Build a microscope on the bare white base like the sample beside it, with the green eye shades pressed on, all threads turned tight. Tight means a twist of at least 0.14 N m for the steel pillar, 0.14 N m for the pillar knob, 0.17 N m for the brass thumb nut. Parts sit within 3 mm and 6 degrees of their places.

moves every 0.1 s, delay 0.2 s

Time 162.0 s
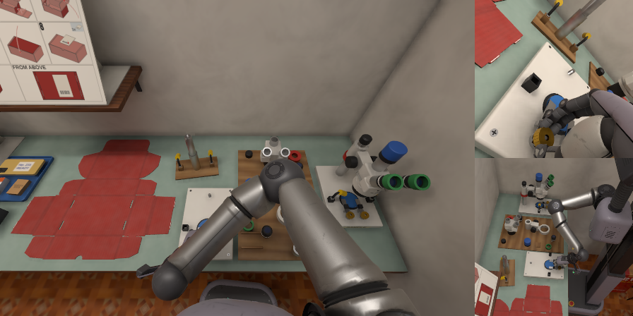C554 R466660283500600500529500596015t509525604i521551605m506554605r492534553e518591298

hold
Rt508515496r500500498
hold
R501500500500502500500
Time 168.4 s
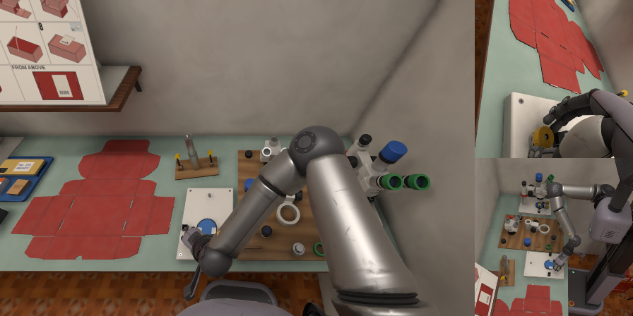C554 R466660283500600500426500568027t513519605i520559605m505559605r492534555e531569303

R499501501t499506500i500496500m500495500
hold
Rm500495500
Rt500500499i500496500m500495500
Rm500499500
Ri500496501
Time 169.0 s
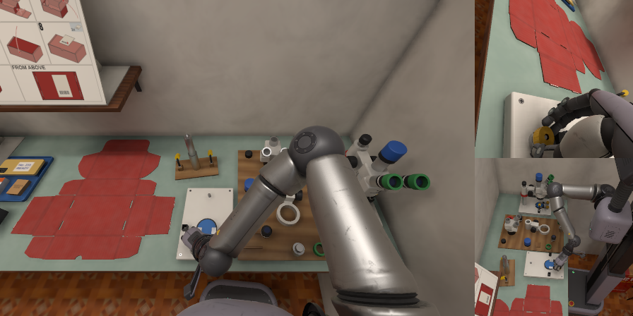C554 R466660283500600500427500568019t512522604i520554605m505554606r492534555e531570303

R499500500i500496500m500501499
R499500500500501500500i500499500m500499500
R499500500500507500500t501513497i499494498m500493498r500500499
R500500500500514500500t503524492i498490496m499488495r500500497
R499500500500519500500t502517495i499493497m499492497
R499499500500521500500t502519494i499492497m499491496
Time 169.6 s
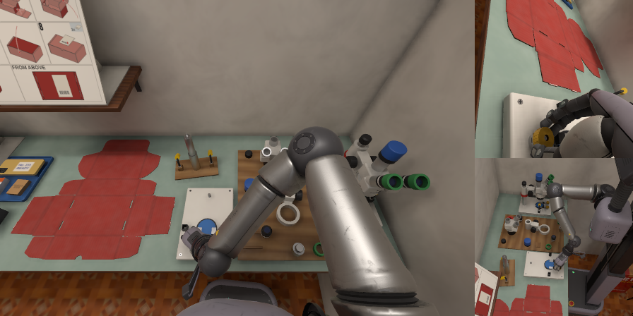C554 R465660283500600500431500573016t512523604i520551605m505553605r492534554e530571303

R499499500500522500500t503522492i499491496m500490495r500500498
R500499501500522500500t505526490i498489496m500488495r500500498
R500499501500522500500t507528488i498488495m500486494r500500498
R500500501500521500500t509532486i497487495m499485493r500500498
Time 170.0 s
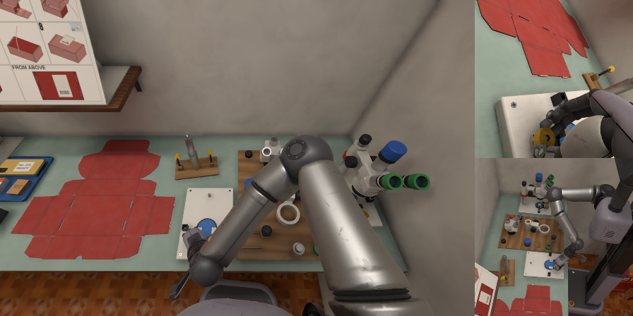C554 R465660283500600500452500588014t509524604i520550604m505552605r492534551e527576303

R500500501500515499500t510533484i497487494m498484491r500500498
Rm498483491r500500498
Rt513533484r500501498
R501499501500502500500
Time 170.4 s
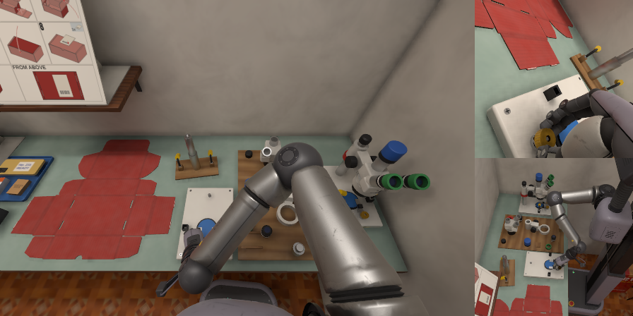C554 R465661283500600500468500595013t506525603i519549604m503553605r492534549e525580302

hold
hold
Rt514533484r500501499
R501499501500504500500
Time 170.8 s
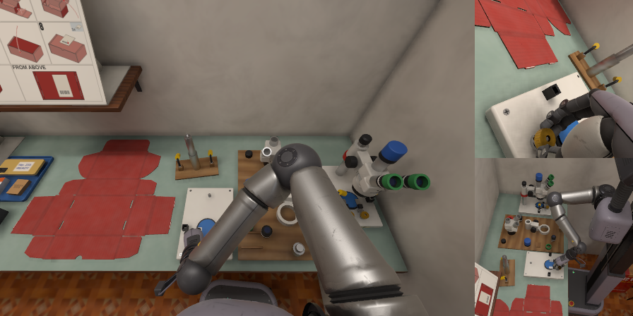C554 R465661283500600500470500595013t506525603i519549604m504553605r492535548e525580302

R501499501500511500500
R500499501500518500500t515533483i498486494
R500499501500523500500
R500499501501524500500
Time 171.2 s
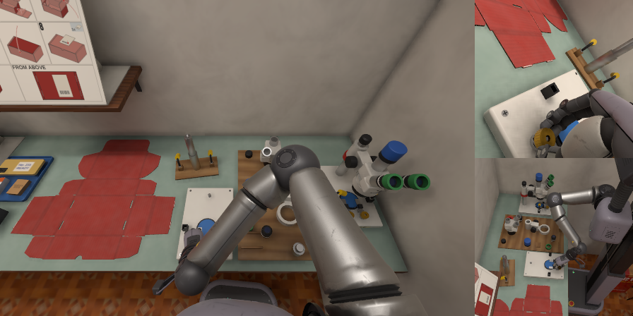C554 R465661283500600500480500598013t507525603i519549604m504552605r492536547e524582302

R500499501501524500500
R500499501500520500500t517533483
R501500501500513500500
Rt504530484i497486494m500478489
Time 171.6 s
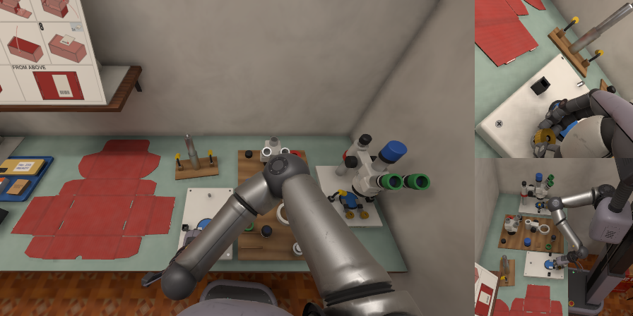C554 R465660283500600500506500600009t518528603i520547604m504553605r492536547e520587300

Rt494514493m500484493
Rt494514493i498487495
Rt494515492i499486494m499486493
R500499494i499485494
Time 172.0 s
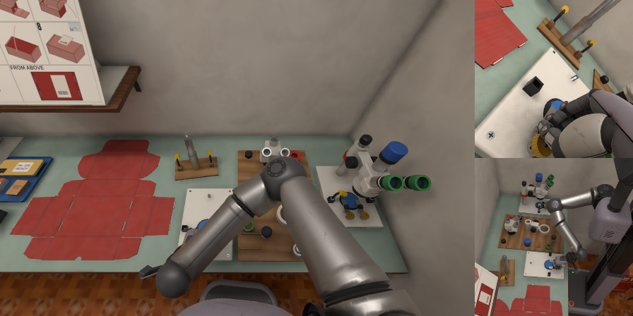C554 R465660284500600501512499599000t523544598i517546603m505546604r492536547e520587299

R500496494m499485492
R500492493t495513492i501484493
R499489494t493515491i497484492m498484491
R499489495i496484493m500484491
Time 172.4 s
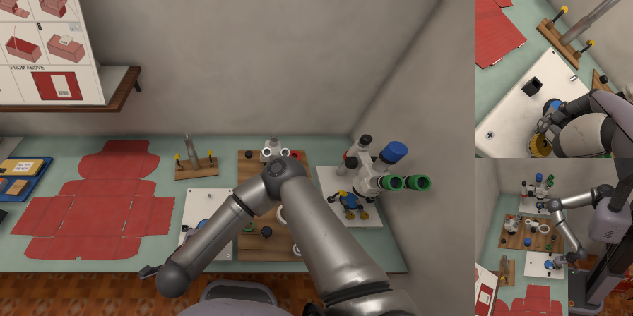C554 R466660284500600501512499599000t526545598i520545604m504546604r492536547e520587299

R498492495
R497494495
Rt493514492m500496498r500501499
Rt492507497i499489496m500504504r500501498
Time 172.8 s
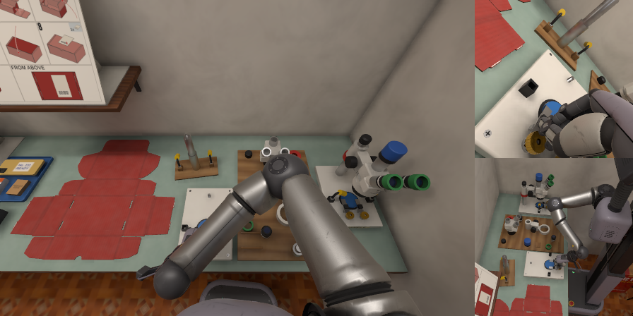C554 R465657284500600500512500599000t525546597i517544604m504531596r492536547e520586300

Rt491499500i500493498m501508506
Rt494496501i501495499m501508505
Rt493488503i502503501m501513505r500498503
Rt492478504i501514502m501520504r500497507
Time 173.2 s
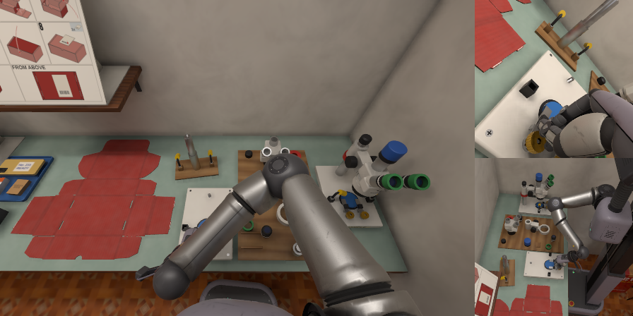C554 R465657284500600500511500599000t524543599i517543605m505537601r492537545e520586300

Rt491475504i501518503m500522503r500498506
Rt494481502i501515501r500499505
Rr500500505
Ri501503499
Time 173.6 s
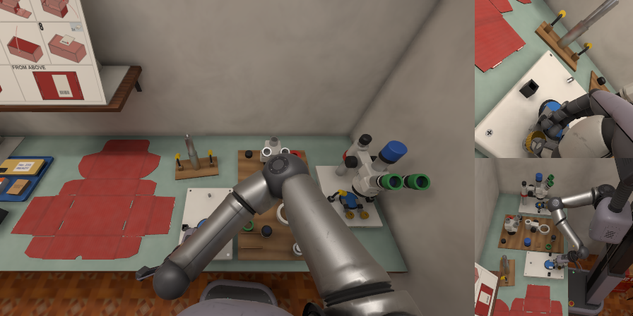C554 R465657284500600500511500599027t515520603i518559608m505559605r492534552e520586300

Rt499499501i501501499
Rt499500501
Rt499501501i501499499
hold
hold
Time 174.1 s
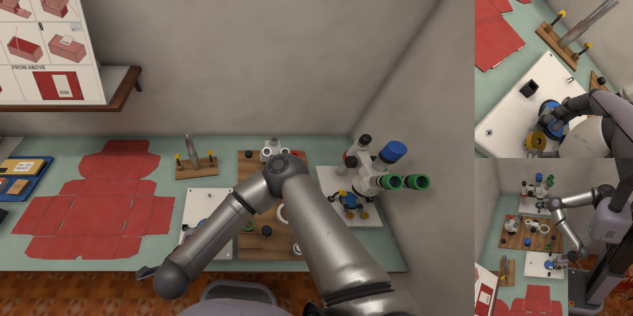C554 R465657284500600500511500599032t513517604i520561606m505562605r492534556e520586300

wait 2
R500500500500494500500
R500500500500488500500
R500500500500482500500
R500500499500478500500
R500500499500479500500
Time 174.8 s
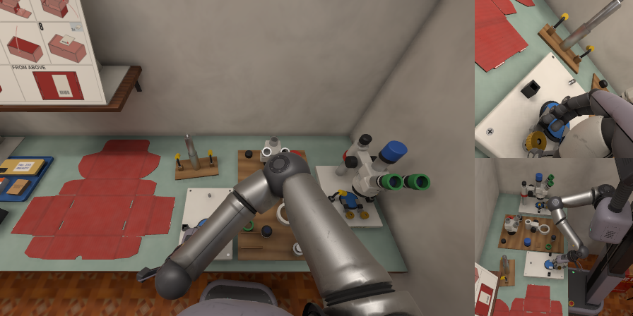C554 R465657284500600500503500600032t513517604i520561606m505562605r492534556e521583301

R501500499500485500500
hold
R500500500
hold
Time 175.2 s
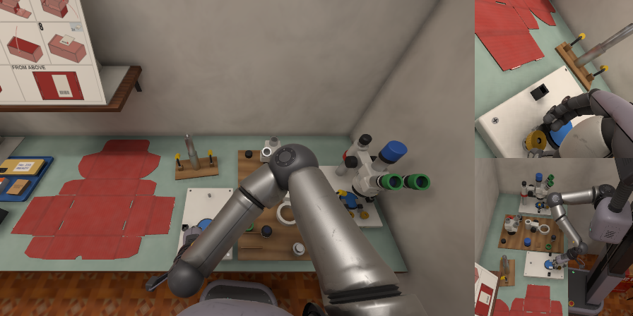C554 R466657283500600500481500598032t513517604i520561606m505562605r492534556e523579302

hold
R500503499
R501506499
R501507499
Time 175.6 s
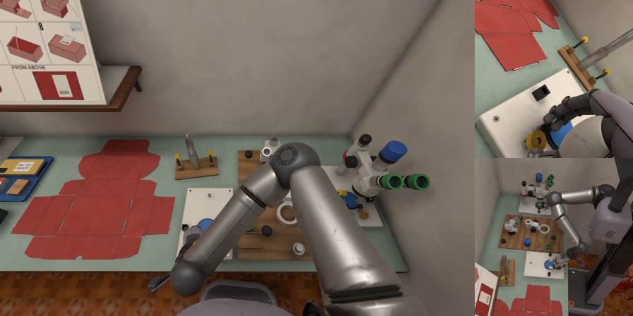C554 R466657283500600500480500598032t513517604i520561606m505562605r492534556e524579302

R500506499500498499500
R500503500501491499500
R500502500500483500500
R500500500500477500500
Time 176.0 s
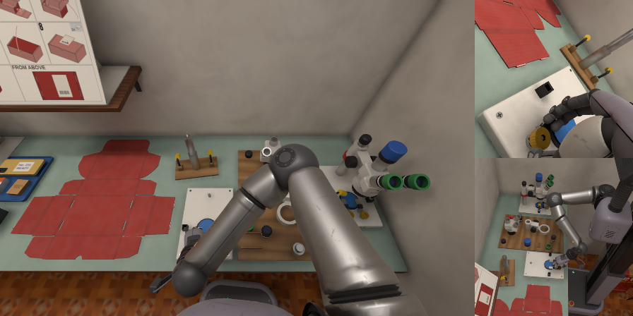C554 R466659283500600500477500597032t513517604i520561606m505562605r492534556e523580302

R500500499500474500500e513484503
R500500499500473500500
R500499500500473500500
R500499500500474500500
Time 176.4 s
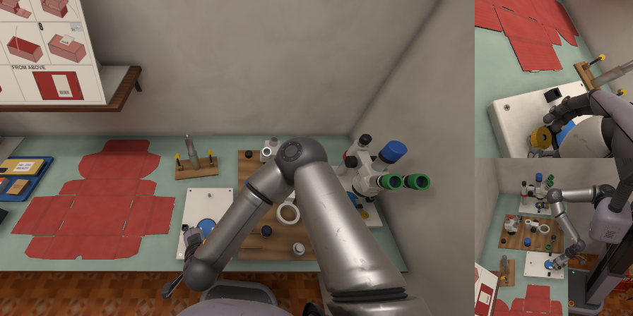C554 R466659283500600500451500587032t513517604i520561606m505561605r492534556e527574303

R500499500500475500500
R500500499500482500500
R500501500
hold
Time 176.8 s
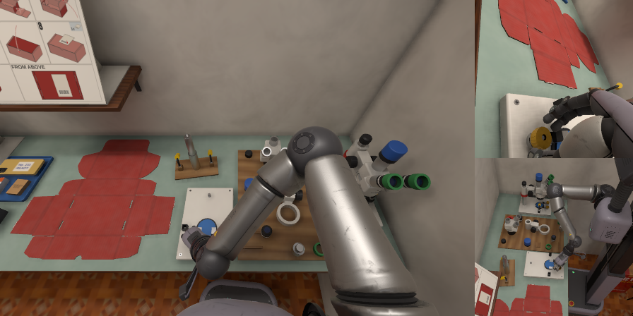C554 R466659283500600501428500569032t513517604i520561606m505562605r492534556e531569303

hold
hold
R500501499t500503500i500495500m500496500
R500502499t500504500i500494500m500495500
Ri500494500m500495500
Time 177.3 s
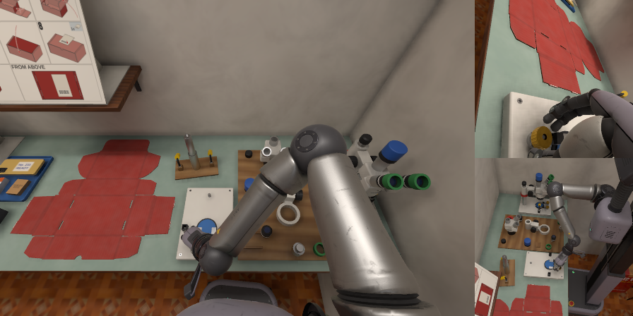C554 R466660283500600500426500567031t513517604i520560606m505561605r492534556e531569303

Rt500504501i500494500m500495500
Rt500503500i500494500m500495500
Rt500504500i500497500m500495500
Rt499505500i500499499m500495500
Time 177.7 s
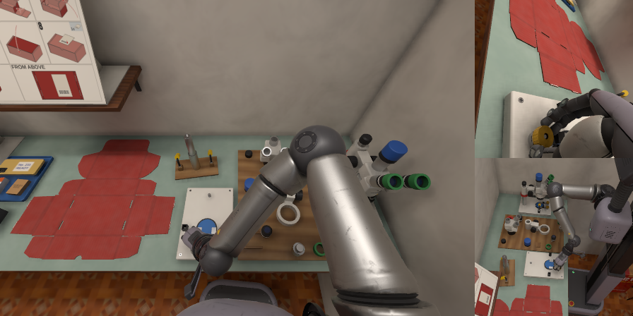C554 R466660283500600501426500568020t513522605i520554606m505554605r492534556e531569303

R499500500500501500500t500507498i499494498m500497498
R499500500500507500500t502520493i498487495m500491495r500500498
R499500499500514500500t503526490i497484495m500488494
R499500499500520500500r500500497
R499500500500522500500
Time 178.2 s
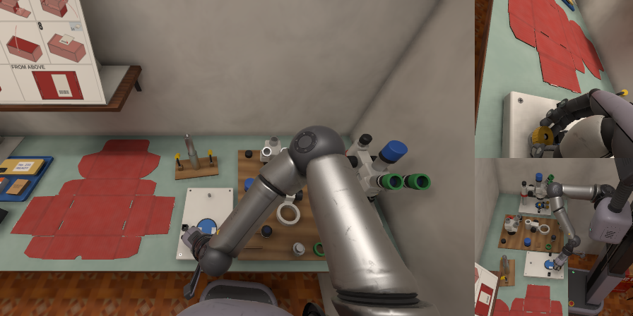C554 R466660283500600500429500571016t513523604i520552605m505552605r492534555e530571303

R500500500500522500500r500500498
R500500500500522500500t505528488i498485494m499487494r500500498
R500500500500522500500t506525490i498487495m499488495r500500498
R500500500500521500500r500500498
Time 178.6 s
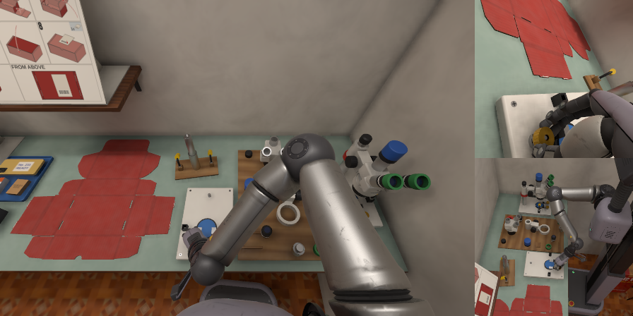C554 R466660283500600500449500586015t510524604i520550606m506552605r492534552e527576303

R500500500500515500500t509525490m498488494r500500498
Rt510528488i497486494m498486493r500500498
Rt512531486i496485494m498484492r500501498
Rt513534483i496483492m498483491
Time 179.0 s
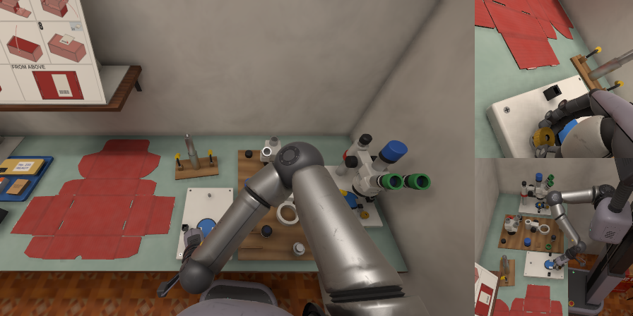C554 R466660283500600500469500595014t508525604i521549605m506553605r492534550e525580302

Rr500501499
Rr500501499
R499499501500505500500i493483492m504490495
R498499500500512500500i492482491
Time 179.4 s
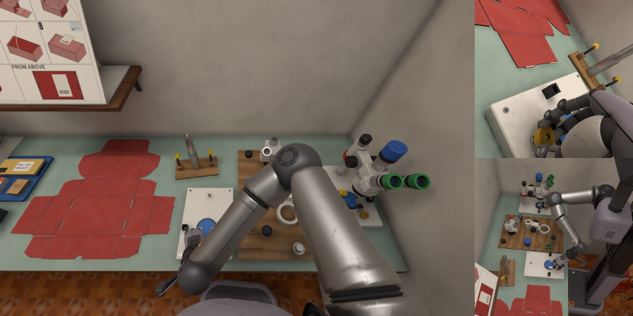C554 R466660283500600500470500595009t509526604i524549605m500548603r492535548e525580302

R497499501500518500500
R496499501500522500500t511532484i492478490
R496499500500523500500
R495499500500524500500t512532483i501476490m501493496
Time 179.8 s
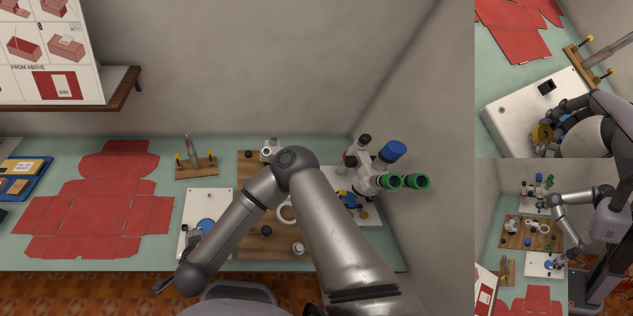C554 R466660283500600500483500599012t510526604i516553606m503547603r492536547e522583301

R494499500500519501500m501495497
R494499500500512501500
hold
hold
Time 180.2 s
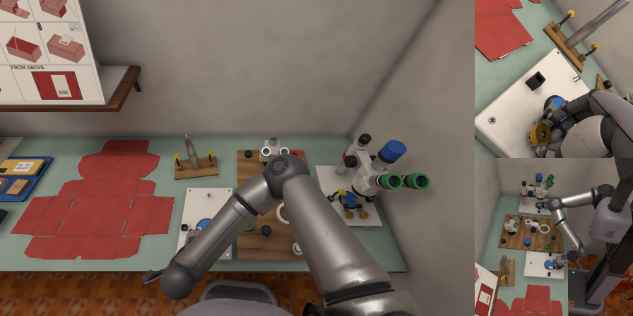C554 R466660284501600500509500600010t509527603i518552606m504546602r492536547e520587300

hold
Rt511525489i499482492m500495498
Rt504509497i500494498m500498499
Rt500499500i500501500m500501500
Rt501498500i499502500m500502500
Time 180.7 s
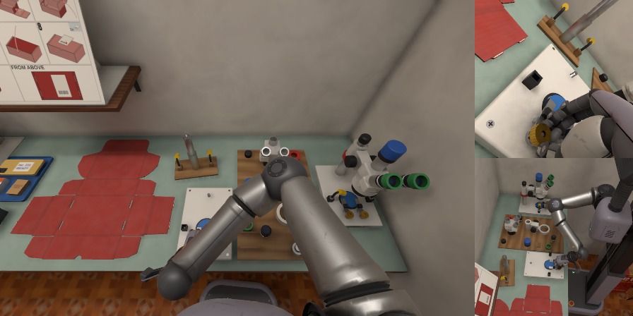C554 R466660284501600500511500599010t508527603i519553606m504546602r492536547e519588300

Rt501497500i499503500m500503500
Rt502497500i499504500m500504500
Rt504495500i501506499m501510501r500499504
R497499499500500500500t506495501m501511502r500498505
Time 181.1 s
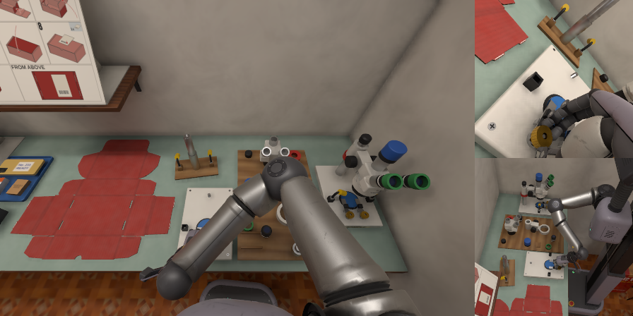C554 R466660284500600500511500599018t507522603i518556606m504551603r492536547e520588300

Rt505497501i502502500m502510502r500498506
Rt502500501m501503501r500499504
Rr500500503
Ri501500500m500499501
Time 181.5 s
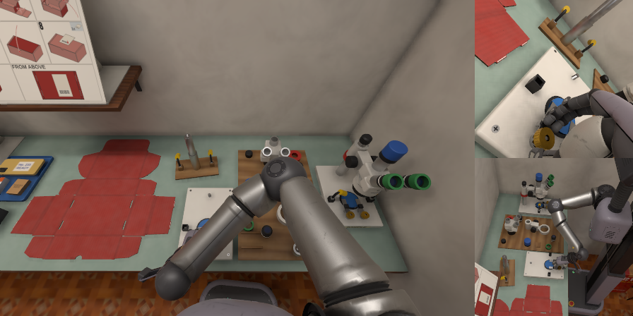C554 R466660283500600500512500599029t513518604i519560606m505561605r492534554e520588300

R500498500
R501493499r500500501
R501487499
R501478499e506492503
R500470499
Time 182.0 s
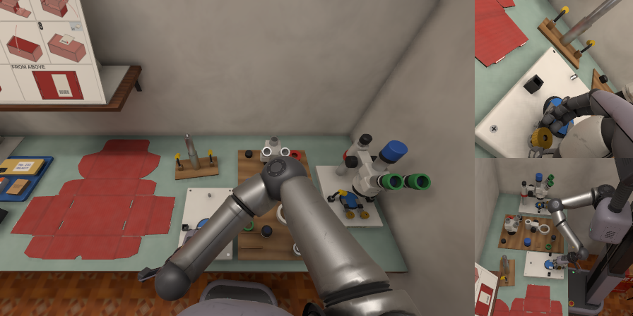C554 R466658283500600500511500599028t513519604i520560606m505560606r492534555e520587300

R500468499
R500471499
R500481500
hold
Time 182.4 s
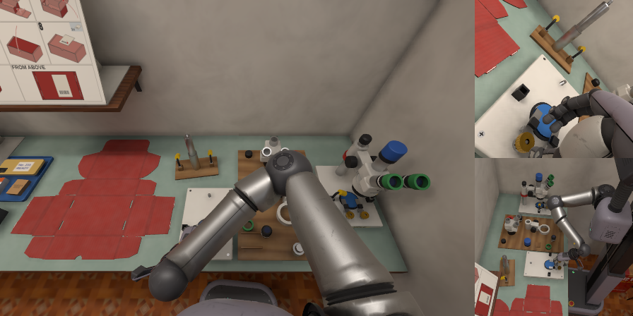C554 R466648283500600500511500599028t513519604i520560606m505560606r492534555e522583301

hold
hold
hold
B501500505
B504500518
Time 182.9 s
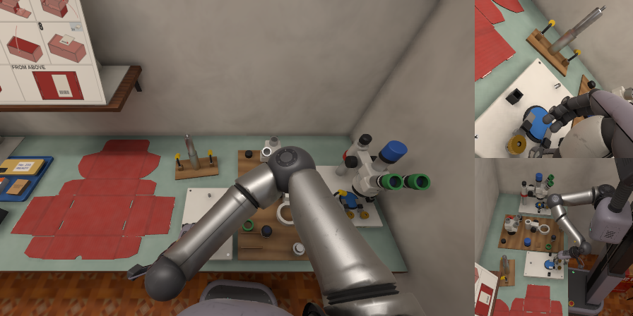C554 R466646283500600500511500599028t513519604i520560606m505560606r492534555e522581301

B509500536
B513500551
B515501559
B515501559
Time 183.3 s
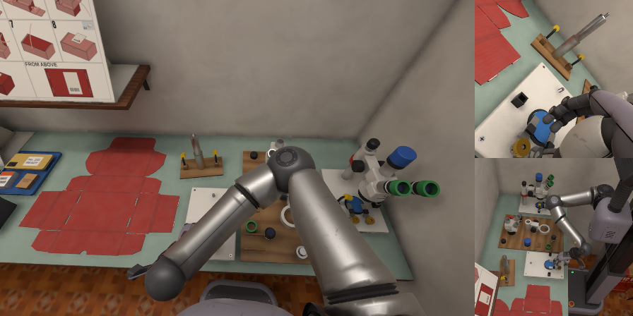C554 R466646283500600500511500599028t513519604i520560606m505560606r492534555e520581303

B513500552
B510500538
B505500519
hold
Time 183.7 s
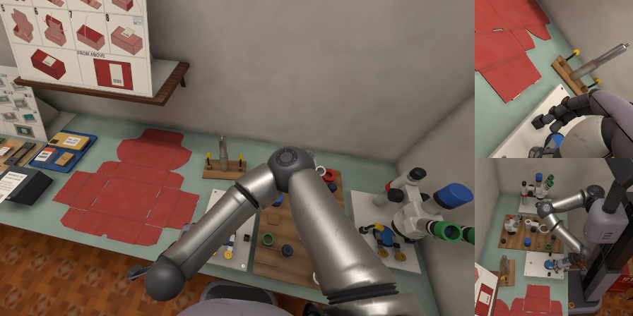C554 R466646283500600500511500599028t513519604i520560606m505560606r492534555e521581302

hold
hold
hold
hold
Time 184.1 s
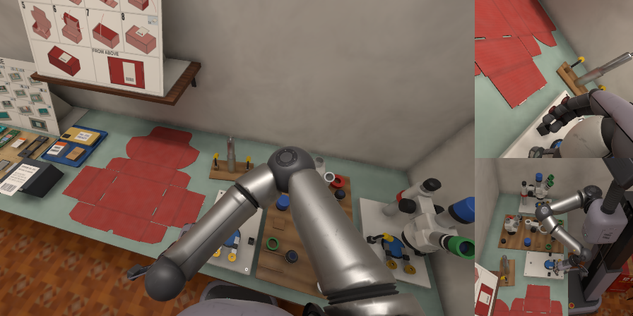C554 R466646283500600500511500599028t513519604i520560606m505560606r492534555e522581302

R502486507500495500500t500495500i500505500m500505500
R505471514500489500500t500493500i500507500m500507500e520468506
R509460527500483500500e537450506
R513458538500479500500
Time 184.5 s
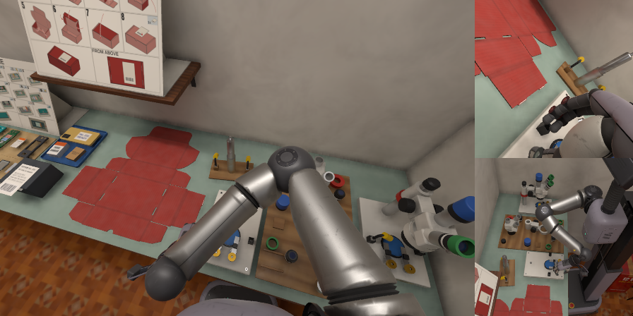C554 R466644284500600500509500600032t512517605i520562606m505562606r492534555e525578302

R516460547500477500500
R518462551500477500500
R519465554500477500500
R519467555500477500500e560483484
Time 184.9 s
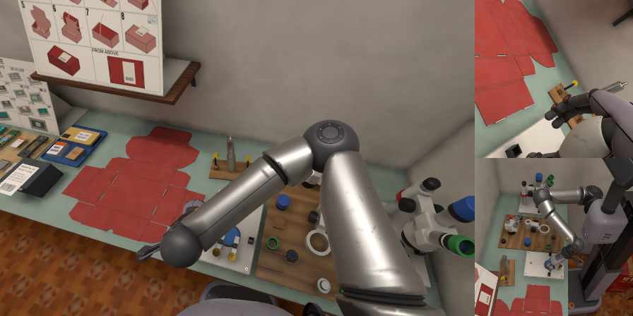C554 R471630297500600500485500599041t512513604i520566606m505567606r492534555e543561302

R519470557501477500500
R519472558501477500500
R520475559501477500500
R520476559500477500500e527501488
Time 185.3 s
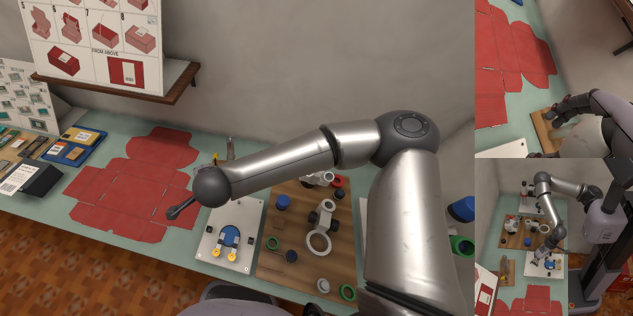C554 R477620316500600500459501591041t512512604i520566606m505567606r492534555e562556297

R520479560500477500500e519505492
R520482560501477500500e510512498
R520488559501477501500
R518496555501479500500
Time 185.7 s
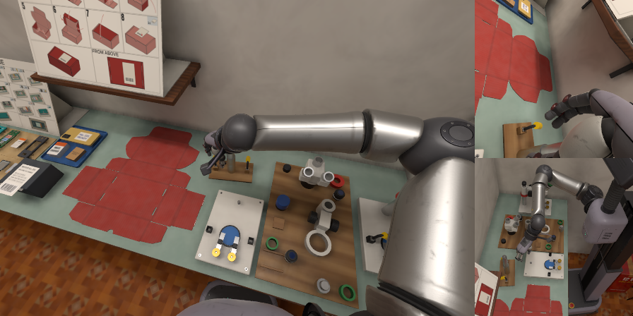C554 R483612337501600499436501577041t512512604i520566606m505567606r492534555e569557294

R514506542501482500500
R508514527501486500500
R504512513501491500500
hold
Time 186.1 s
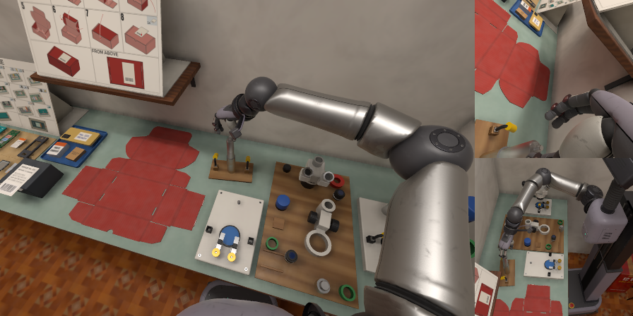C554 R489611354500600499420500560041t512512604i520566606m505567606r492534555e567564296

R500502500
R499500499
hold
hold
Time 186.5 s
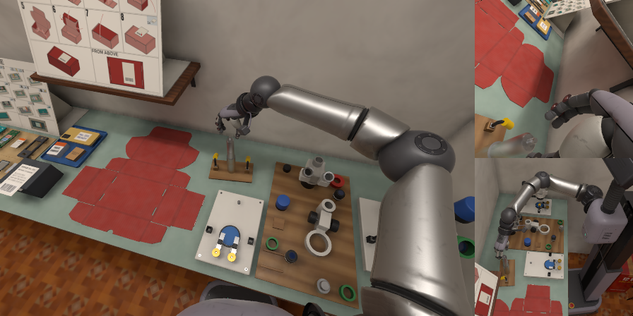C554 R490614356500600500417500556041t512512604i520566606m505567606r492534555e566565296

hold
hold
R498499498
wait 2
R499499499
hold
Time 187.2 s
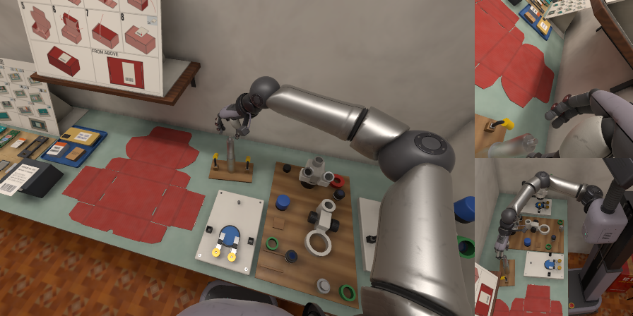C554 R490614356500600500417500556041t512512604i520566606m505567606r492534555e566565296

hold
R500509501
R500519502e500512501
R500526501
R500527500
R499522500
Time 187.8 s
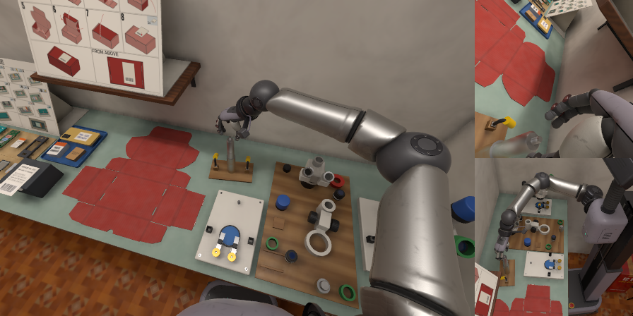C554 R490619357500600500417500556041t512512604i520566606m505567606r492534555e566568297

R499517499
hold
R499504499
hold
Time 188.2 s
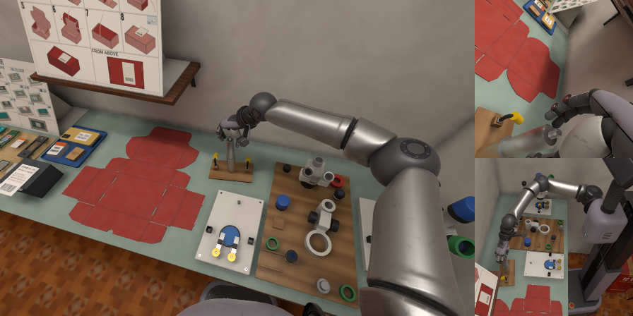C554 R490626357500600500417500556041t512512604i520566606m505567606r492534555e566571297

Rt500505500i500495500m500495500
Rt500506500m500494500
Ri500494500m500494500
Rt500505500i500493500m500494500
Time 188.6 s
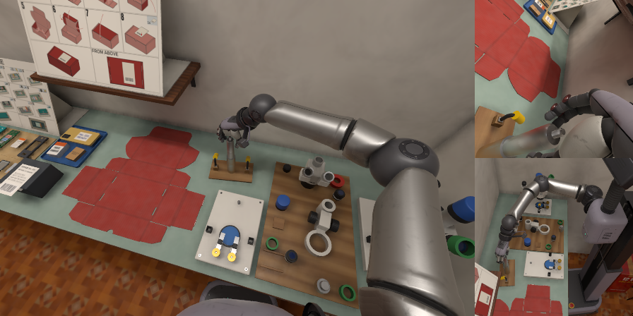C554 R490626357500600500417500556035t513516605i520563606m505563606r492534555e566571297

Rt500504500i500493500m500494500
Rt500504500i500493500m500494500
Rt500504500i500493500m500494500
Rt500505500i500493500m500494500
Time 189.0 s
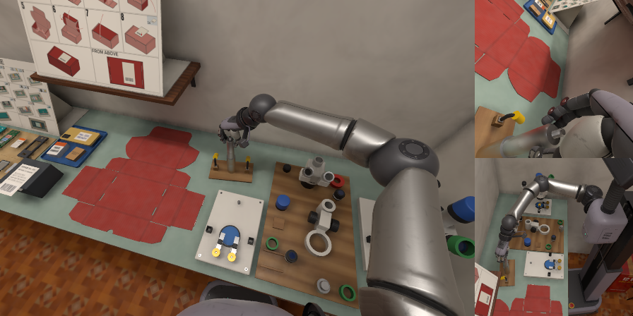C554 R490626357500600500417500556023t513520605i520555606m505556606r492534555e566571297

Rt500504499i499497499m500497499
Rt501513497i498494498m500495497r500500498
Rt502521493i498491496m499492495
Rt502522492i498489496m499490495r500500497
